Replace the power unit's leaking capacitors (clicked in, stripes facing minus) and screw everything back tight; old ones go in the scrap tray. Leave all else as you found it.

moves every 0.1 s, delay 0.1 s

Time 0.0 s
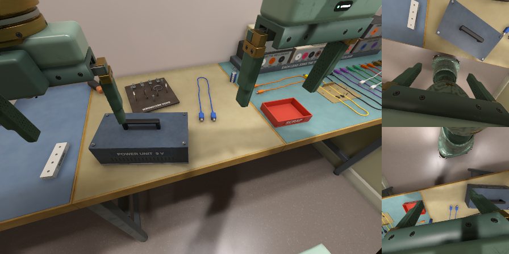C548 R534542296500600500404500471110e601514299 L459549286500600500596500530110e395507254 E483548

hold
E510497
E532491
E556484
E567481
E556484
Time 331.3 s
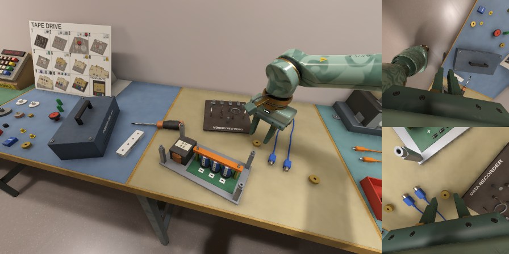C543 R555600333499600500434499575039e604526283 L410539304500600500500500600011e374514249 E500543

R501517500
R500515500
R500510500
hold
hold
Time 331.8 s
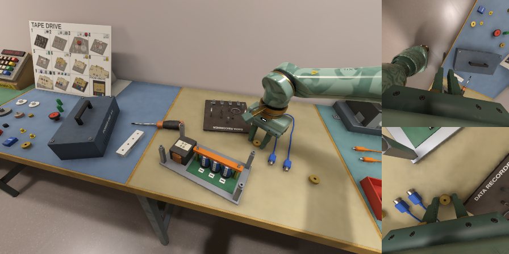C543 R555607333499600500434500575033e604530284 L410539304500600500500500600011e374514249 E500543

hold
R500500499500500500466
hold
hold
hold
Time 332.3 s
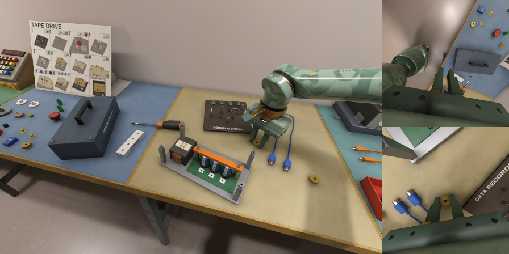C543 R555608333499600500434499575023e604530284 L410540304500600500500500600011e374514249 E500543

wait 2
R500493499
R500485499
R500473500
R500463499
R497454498500498500500
R492452496500494500500
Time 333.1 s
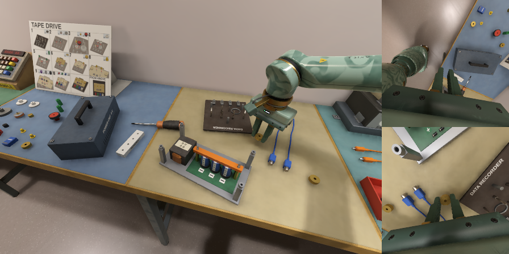C543 R555598333499600500434499575023e605525282 L410539304500600500500500600011e374514249 E500543

R479460492500485499500
R466471488500476499500
R457484484500470500500
R453492483500467500500
R452496483500466500500
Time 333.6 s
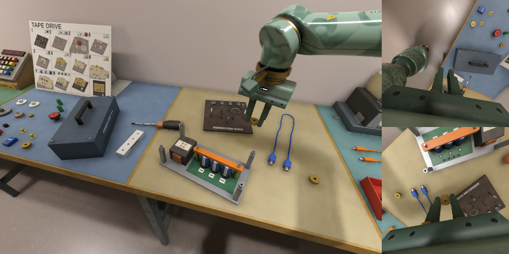C543 R542580329500600500414500551023e598515283 L410540304500600500500500600011e374514249 E500543

R451497483500466500500
R451497482500466500500
R452497483500466500500
R457497485500469501500
R464497487500474501500
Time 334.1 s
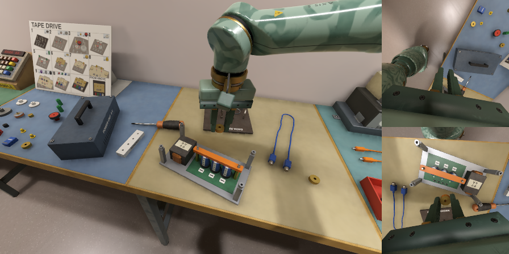C543 R517578320500600500400501491023e581512289 L410540304500600500500500600011e374514249 E500543

R476497491500483501500
R486498494500490500500
hold
hold
R500499500
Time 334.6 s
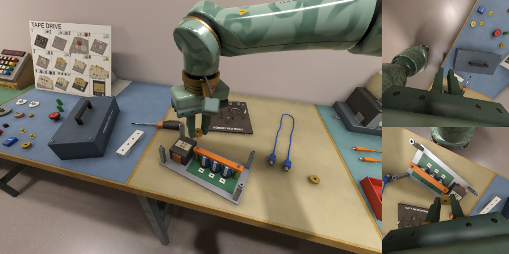C543 R505577316500600500407500463023e573511291 L410539304500600500500500600011e374514249 E500543

R500500500500500500500
R500500499
hold
R501504499
R501510500e499502501
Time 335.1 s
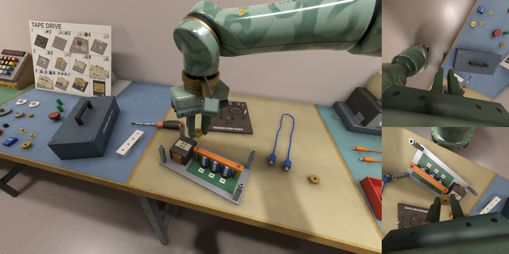C543 R505578316500600500407500463023e573511291 L410540304500600500500500600011e374514249 E500543

R501517500
R501520499
R501518499
R501514499
R500510500
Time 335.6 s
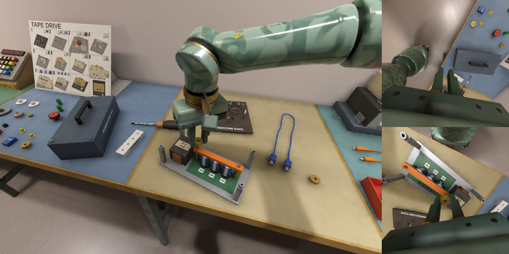C543 R506586316500600500407500463023e573514292 L410539303500600500500500600011e374513249 E500543

R500507500
R500505499
R500504499
R500503500
hold
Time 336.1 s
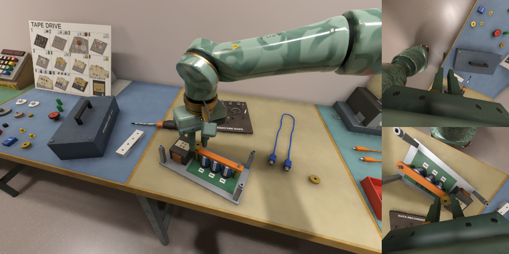C543 R506590316500600500407500463023e572517293 L410539303500600500500500600011e374513249 E500543

hold
R500499500500511500504
R500500500500524500500
R500500500500539500500
R500500500500550500500
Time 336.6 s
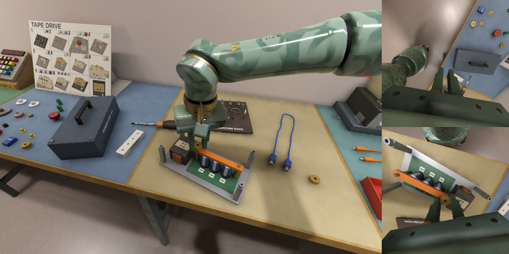C543 R506590316500600500401500485023e572517293 L410539304500600500500500600011e374514249 E500543

R500500500500555500500
R501500500500556500500
R501500500500557500500
R501500499500557500500
R501500499500556500500
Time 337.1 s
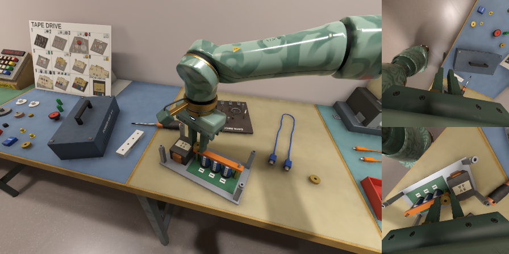C543 R506590316500600500426500568023e573519293 L410539304500600500500500600011e374513249 E500543

R501500499500556500500
R501500499500557500500
R501500499499557500500
R501500499499556500500
R501500499500556500500
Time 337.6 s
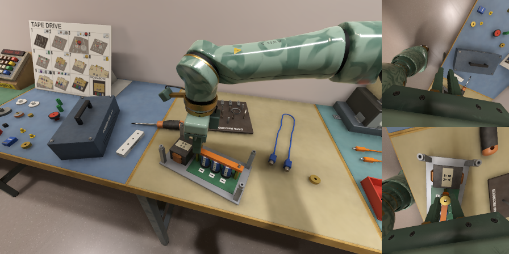C543 R506590316500600500529500596023e574521294 L410539303500600500500500600011e374513249 E500543

R501500499500556500500
R501500499499557500500
R501500499499557500500
R501501499499556500500
R501501499500556500500
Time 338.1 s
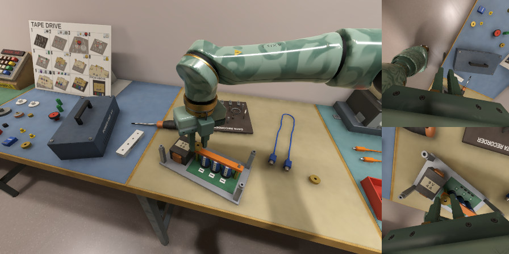C543 R506590316500600500597500526023e574524295 L410539303500600500500500600011e374513249 E500543

R501500499500556500500
R501501499500557500500e502511502
R501501499499557500500
R501501499499556501500
R501501499500556500500
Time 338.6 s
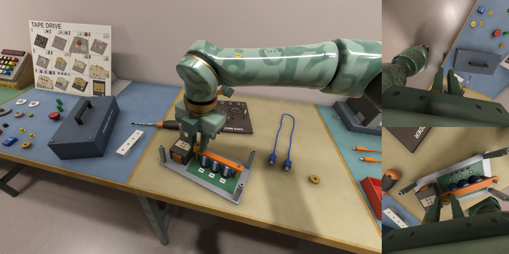C543 R506590316500600500573500432023e575528295 L410539304500600500500500600011e374514249 E500543

R501501499500556500500
R500501499500555500500
R500501499499545500500
R500501499499533500500
R501501499500518500500
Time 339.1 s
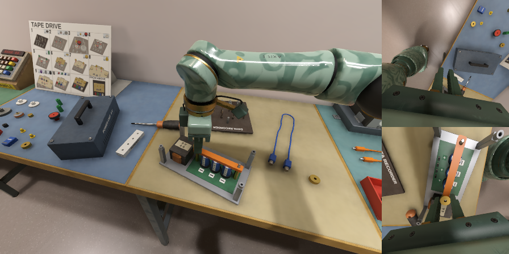C543 R506590316500600500491500400023e575532296 L410539304500600500500500600011e374514249 E500543

hold
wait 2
R500500499500500500510
R500500499500498500508
R500500499500488500500
R501500499500476500500
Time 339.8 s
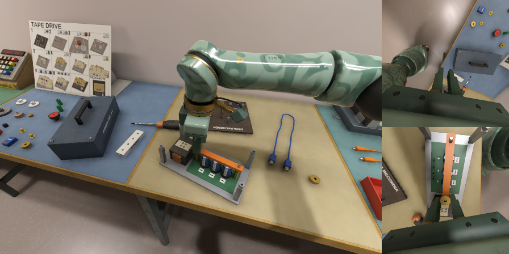C543 R506590316499600500481500402023e576533296 L410539304500600500500500600011e374514249 E500543

R501500499500461500500
R500499500500450500500
R499499499500445500500
R500499499501444500500
R500499500501443500500
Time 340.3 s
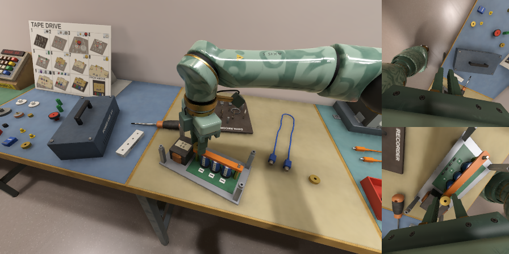C543 R506590316500600500550500413031e575530296 L410539304500600500500500600011e374513249 E500543

R500499500500443500500
R500499500500444500500
R500499500501444500500
R500499499501444500500
R500499499500443500500
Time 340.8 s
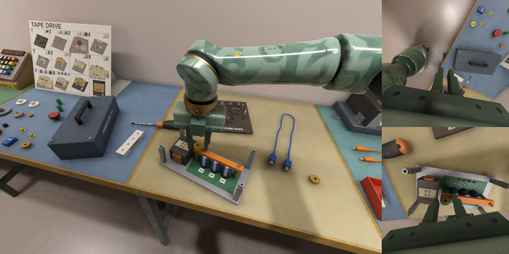C543 R506590316500600500600500497031e575526295 L410539304500600500500500600011e374513249 E500543

R500500499500443500500
R500500500500444500500
R500499500500444500500
R501499500501444500500
R500499499501443500500
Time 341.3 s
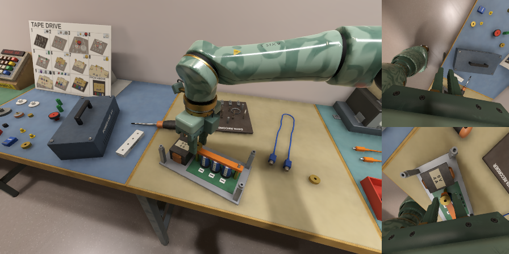C543 R506590316500600500555500584031e574522294 L410539304500600500500500600011e374514249 E500543

R500500499500443500500
R500499499500444500500
R500499500500444500500
R500499500500443500500
R500500500500443500500
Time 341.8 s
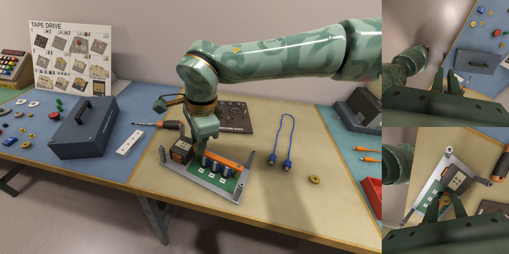C543 R506590316500600500457500590031e573520294 L410539304500600500500500600011e374514249 E500543

R500500499500444500500
R501499499500444500500
R501499499500443500500
R500500500500445500500
R500500500501455500500
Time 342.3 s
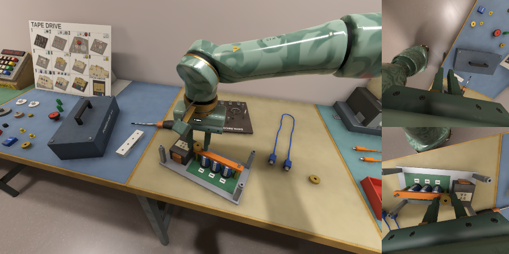C543 R506590316500600500401500511031e573518293 L410539304500600500500500600011e374514249 E500543

R500499500501467500500
R500499499500482500500
hold
hold
R500500500500500500493
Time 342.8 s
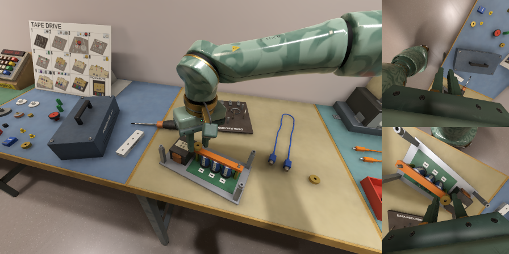C543 R506590316500600500408500461031e573517293 L410539304500600500500500600011e374514249 E500543

hold
hold
R500499499500501500493
hold
R500499499500500500493
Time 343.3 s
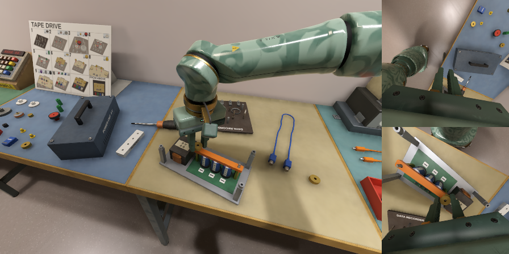C543 R506590316500600500408500461024e572517293 L410539304500600500500500600011e374514249 E500543

R501499499500501500504
R501499499500511500500
R501499499500524500500
R500499499500539500500
R500499499500550500500
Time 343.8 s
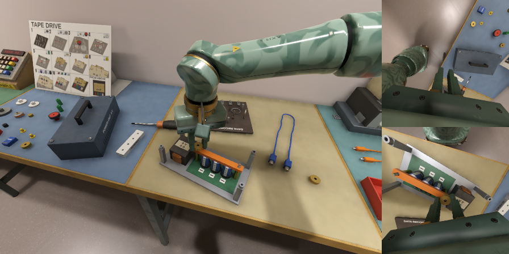C543 R506590316500600500403500477023e573518293 L410539304500600500500500600011e374513249 E500543

R500499499500555500500
R500499499500556500500
R500499499499556500500
R500499499499557500500
R500499499500557500500
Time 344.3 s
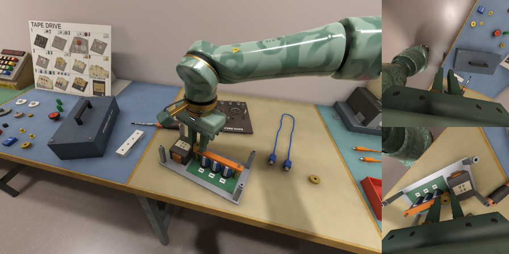C543 R506590316500600500432500574023e573519293 L410539304500600500500500600011e374513249 E500543

R500499499500557500500
R500499499500556500500
R500499499500556500500
R500499499500557500500
R500499499500557500500
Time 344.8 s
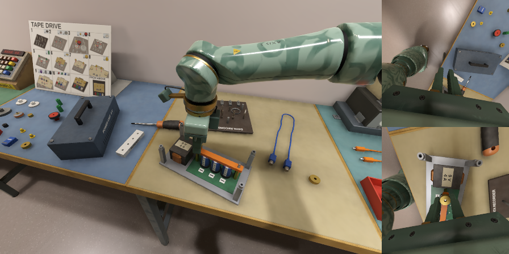C543 R506590316500600500527500596023e574521294 L410539304500600500500500600011e374514249 E500543

R500499499500556500500
R500499499500556501500
R500499499500557501500
R500499499499557500500
R501499499499557500500
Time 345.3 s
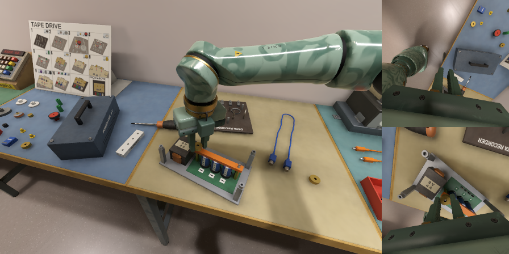C543 R506590316500600501596500527023e574524295 L410539304500600500500500600011e374514249 E500543

R501499499500556500500
R501499499500556500500
R501500499500557500500
R501500499499557500500
R501500499499557500500
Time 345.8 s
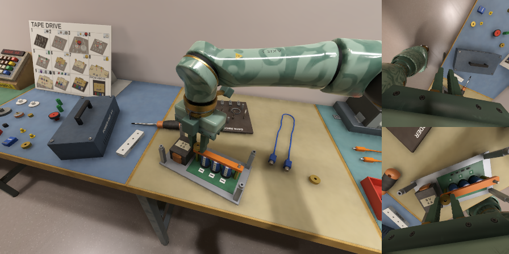C543 R506590316500600500573500432023e575528295 L410539304500600500500500600011e374514249 E500543

R501500499500556500500
R501500499500554500500
R500500499500545500500
R500500499500533500500
R500500499500518500504
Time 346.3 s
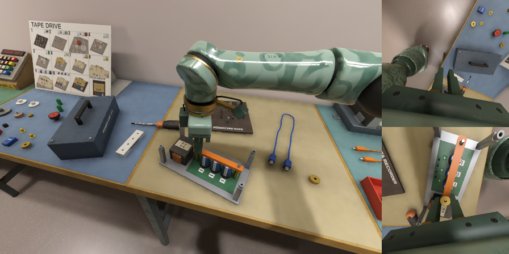C543 R506590316500600500491500400022e575532296 L410539304500600500500500600011e374514249 E500543

R500500499500507500500
hold
hold
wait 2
R500499499500500500510
hold
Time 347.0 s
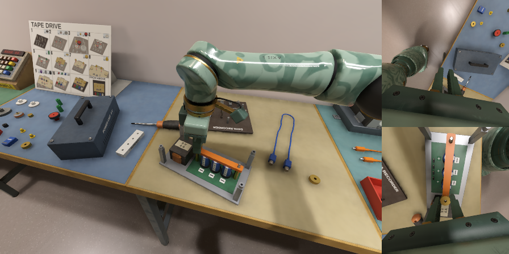C543 R506590316500600500480500402022e576533296 L410539304500600500500500600011e374514249 E500543

hold
hold
R500500500500493500500
R500500500500483500500
R500499500500469500500
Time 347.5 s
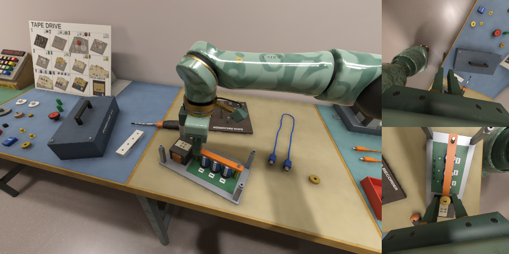C543 R506590316500600500487500401032e575533296 L410539304500600500500500600011e374514249 E500543

R501499499500455500500
R500499499500447500500
R500499500500444500500
R500500500500444500500
R500499499500444500500
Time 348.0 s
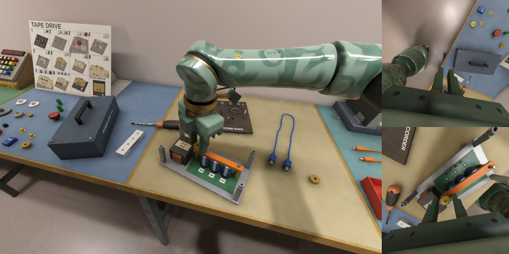C543 R506590316500600500566500425032e575529296 L410539304500600500500500600011e374514249 E500543

R500499499501443500500
R500499500501443500500
R500500499500443500500
R500499500500444500500
R501499500500444500500
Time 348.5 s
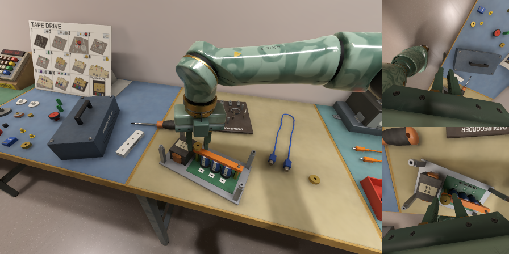C543 R506590316500600500598500518032e574525295 L410539304500600500500500600011e374514249 E500543

R500499499500444500500
R500500499500443500500
R500500500500443500500
R500499500500444501500
R500499499500444501500
